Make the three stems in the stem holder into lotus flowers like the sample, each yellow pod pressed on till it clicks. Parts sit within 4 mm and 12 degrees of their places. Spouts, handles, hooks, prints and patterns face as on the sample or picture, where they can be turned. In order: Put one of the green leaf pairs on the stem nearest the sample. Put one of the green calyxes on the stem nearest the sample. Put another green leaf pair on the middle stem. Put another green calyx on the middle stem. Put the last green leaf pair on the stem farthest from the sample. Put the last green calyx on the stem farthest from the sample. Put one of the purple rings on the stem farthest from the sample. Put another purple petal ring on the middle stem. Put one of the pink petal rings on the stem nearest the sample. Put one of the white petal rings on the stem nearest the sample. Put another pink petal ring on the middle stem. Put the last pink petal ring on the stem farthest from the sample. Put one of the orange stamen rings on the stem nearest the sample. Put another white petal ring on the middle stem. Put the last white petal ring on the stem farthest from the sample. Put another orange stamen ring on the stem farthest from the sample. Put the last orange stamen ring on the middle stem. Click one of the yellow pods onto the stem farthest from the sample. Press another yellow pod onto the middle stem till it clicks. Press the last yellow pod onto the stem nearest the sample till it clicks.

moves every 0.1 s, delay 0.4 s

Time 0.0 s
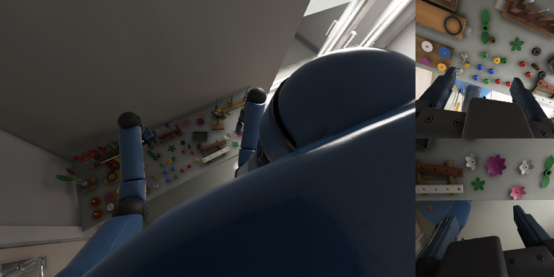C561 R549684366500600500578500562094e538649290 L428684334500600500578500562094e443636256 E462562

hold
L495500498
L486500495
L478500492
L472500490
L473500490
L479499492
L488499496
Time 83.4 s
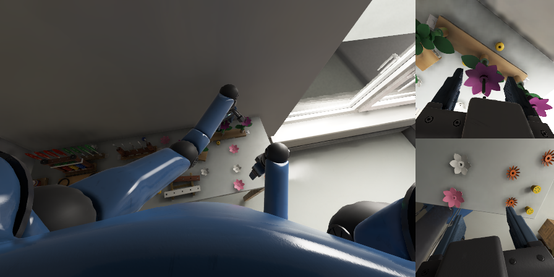C561 R560688306500600500585500553071e555649229 L522684370500600500582500557072e480625301 E503562

L462472483503507499500
L455482483506507497500
L451494483507508498500
L449504483505508499500
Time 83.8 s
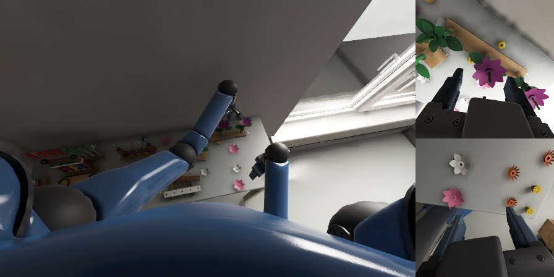C562 R560688306500600500585500553071e555649228 L516673367500600501584499554072e476630297 E503562

L450514485501507501500
L452522486498507503500
L456529488494507504500
L459534491491507504500
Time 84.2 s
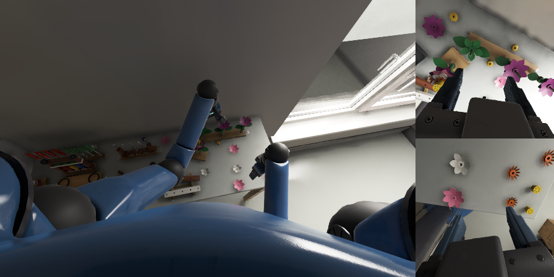C561 R560688306500600500585500553071e555649229 L497667359504599510590492543072e463641284 E503562

L464540495494508503500
L470544499498508501500
L478545502500507500500
L485544505501506500500
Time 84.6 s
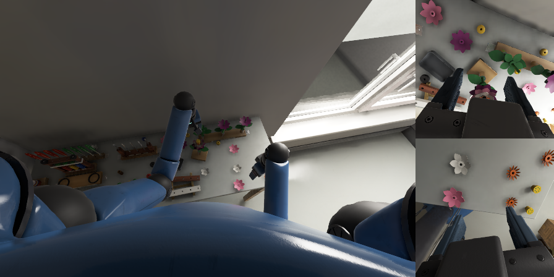C561 R560688306500600500585500553071e555649229 L476677353502600504594497533072e455645278 E503562

L491535506501505501500
L496523505500503501500
L499511503
L500503501
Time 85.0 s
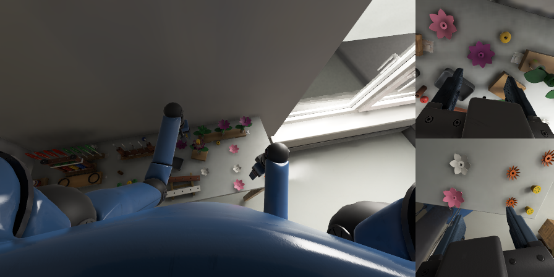C561 R560688306500600500585500553071e555649229 L464697353501600500598499522072e452646274 E503562

L500500500501500500500
hold
L500501500
L501511501
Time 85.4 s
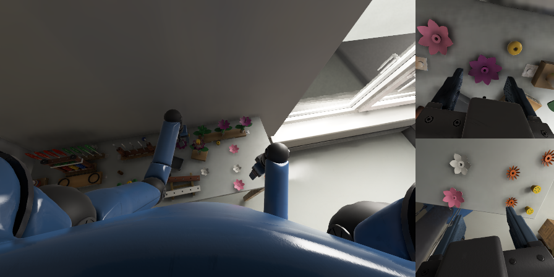C562 R560688306500600500585500553071e555649228 L462706354500600500598500518072e452646275 E503562

L501521501500501500500
L500519500
L500511499
L500505499
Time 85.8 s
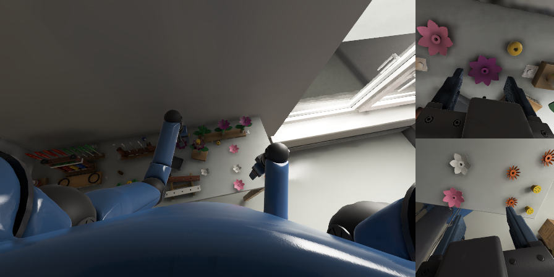C561 R560688306500600500585500553071e555649229 L462707355500600501598500518072e452646275 E503562

hold
hold
hold
L500499500500500500487
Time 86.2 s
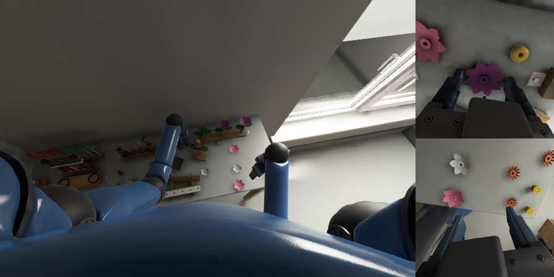C562 R560688306500600500585500553071e555649228 L462714355500600500598500517072e452646276 E503562

hold
hold
hold
hold
hold
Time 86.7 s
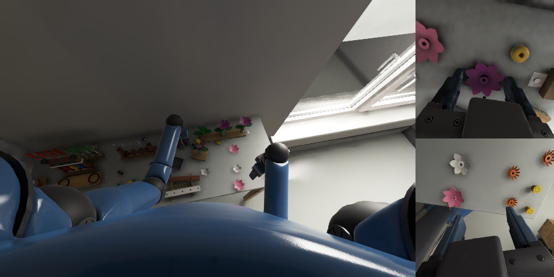C561 R560688306500600500585500553071e555649229 L462714355500600501598500517072e452646276 E503562

hold
hold
hold
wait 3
L500500500
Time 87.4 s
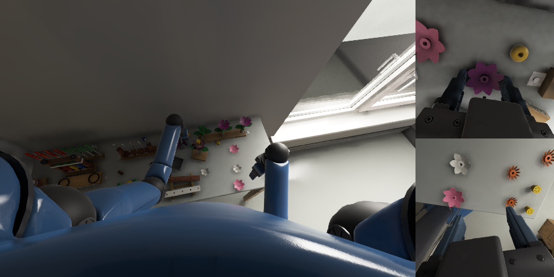C561 R560688306500600500585500553071e555649229 L462714355500600501598500517059e452646276 E503562

hold
hold
hold
L500494500
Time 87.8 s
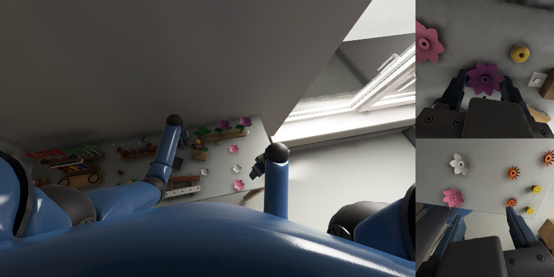C562 R560688306500600500585500553071e555649229 L462714355500600501598500517059e452646276 E503562

L501485500500501500500
L503474501500503500500
L506463502500506500500
L509456503500508500500
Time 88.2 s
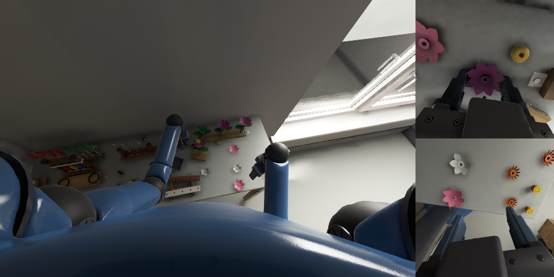C561 R560688306500600500585500553071e555649229 L462713355500600501598500517059e452646276 E503562

L512454503499509500500
L516455504499509500500
L520456506500509500500
L526460507501509500500
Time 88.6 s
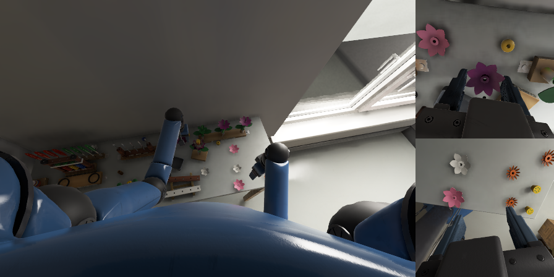C561 R560688306500600500585500553071e555649229 L464701355500600501599500511059e452646276 E503562

L532465509503509499500
L535474511503509499500
L537485511501508499500
L533494508498507500500
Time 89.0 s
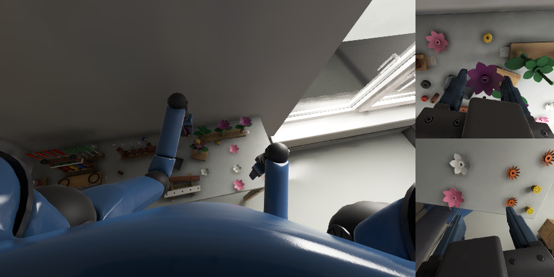C561 R560688306500600500585500553071e555649229 L474679358500600502600500495059e457643282 E503562

L524500506497505501500
L514502504497503501500
L505501501
hold
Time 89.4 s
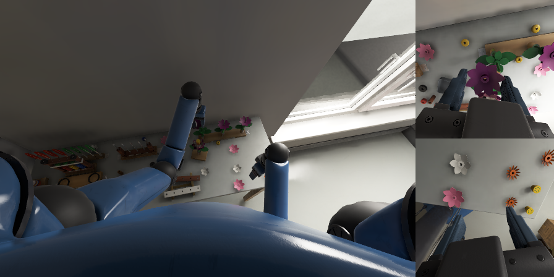C561 R560688306500600500585500553071e555649229 L489671363501600503598500482059e463638290 E503562

hold
hold
hold
hold
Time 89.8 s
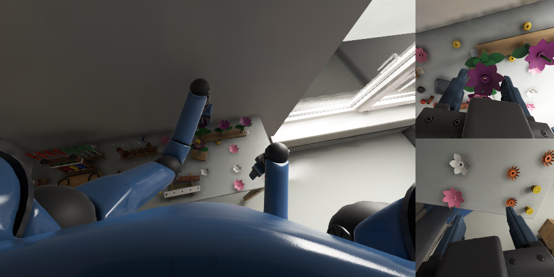C562 R560688306500600500585500553071e555649228 L493672364500600500598500480059e465636292 E503562

L500504499500503500500
L499508498500505500500
L499509500
L500510501500501500500
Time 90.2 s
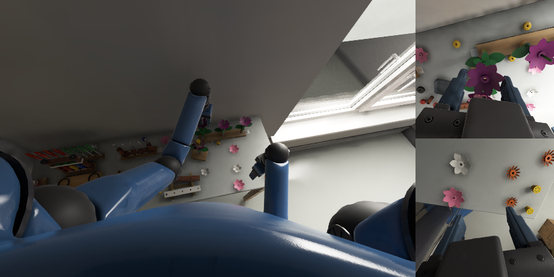C561 R560688306500600500585500553071e555649229 L493672364500600500598500480059e465636292 E503562

L500516501
L500523500
L500520499
L500512499
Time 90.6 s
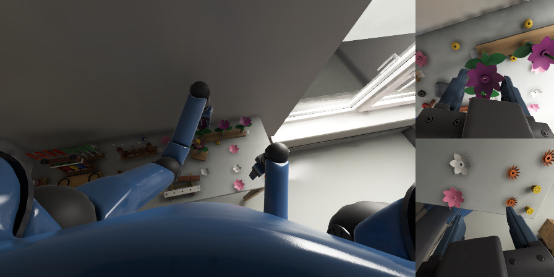C561 R560688306500600500585500553071e555649229 L493675364500600500597500475059e465637291 E503562

L500504500
hold
hold
L500500500
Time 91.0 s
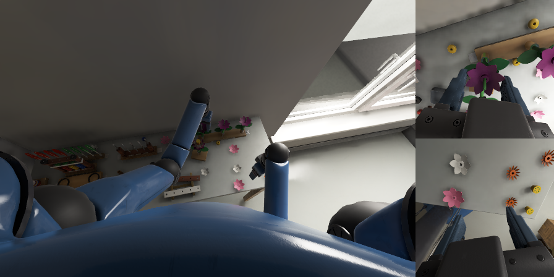C562 R560688306500600500585500553071e555649229 L493684363500600500597500475059e464638290 E503562

hold
hold
L500500500500500500512
hold
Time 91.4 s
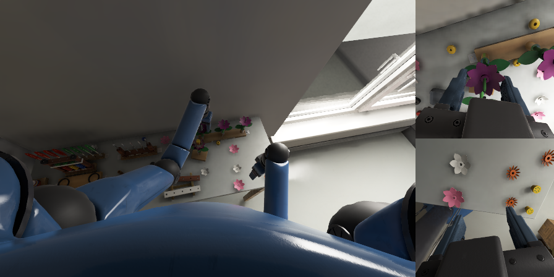C561 R560688306500600500585500553071e555649229 L493684364500600500597500475059e464638290 E503562

hold
hold
L500498500
L498489499500499500500
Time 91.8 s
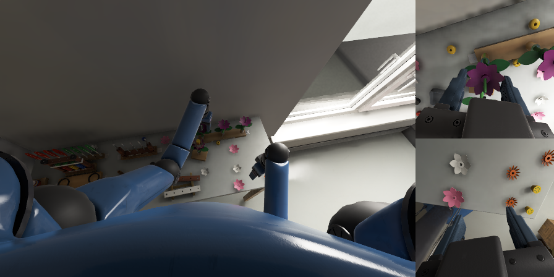C561 R560688306500600500585500553071e555649229 L493684364500600500597500475060e464638290 E503562

L494479499501497500500
L483472500502491499500
L471471500503486499500
L461486499502484499500
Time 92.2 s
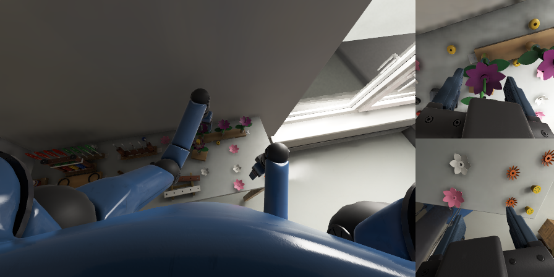C562 R560688306500600500585500553071e555649229 L492682363500600500597500476071e464638290 E503562

L455506498499483500500
L455520498497483501500
L457528498497483501500
L460532498498484500500
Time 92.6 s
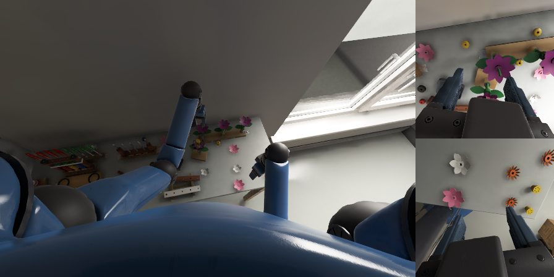C561 R560688306500600500585500553071e555649229 L483672364501600504600499491071e461639289 E503562

L463534499500484500500
L464535499500483501500
L464535498500483501500
L465532499501484500500
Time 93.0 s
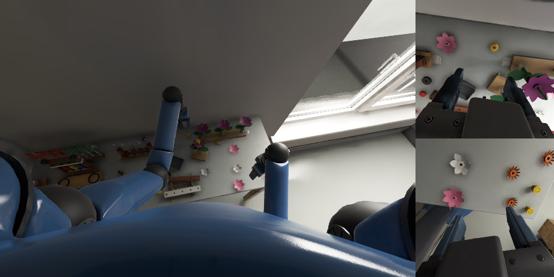C561 R560688306500600500585500553071e555649229 L463682362500600500598500517071e454642286 E503562

L468529499501486500500
L476522499500489500500
L483515499500493500500
L492507500500496501500
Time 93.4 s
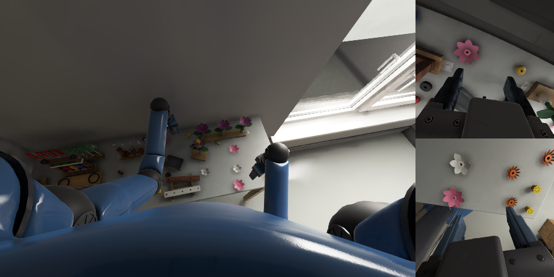C561 R560688306500600500585500553071e555649229 L447697362500600500591500542071e448643282 E503562

L498501500
hold
hold
L500512500501501500493
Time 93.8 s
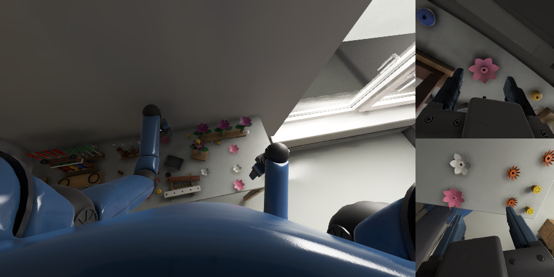C561 R560688306500600500585500553071e555649229 L437706361501600500583500555071e445643282 E503562

L500522500
L500519499
L500511500
hold
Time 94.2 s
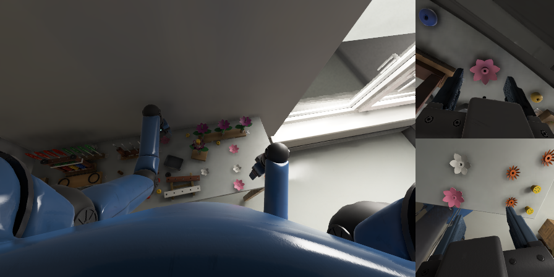C561 R560688306500600500585500553071e555649229 L437707361500600500583500555071e445643282 E503562

L500501500
hold
hold
hold
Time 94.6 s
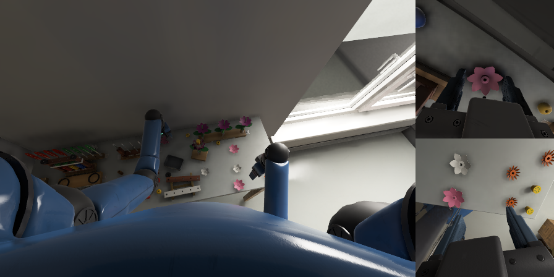C562 R560688306500600500585500553071e555649229 L437714361500600501584500555064e445643282 E503562

hold
L500499500500500500488
hold
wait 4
L501495499
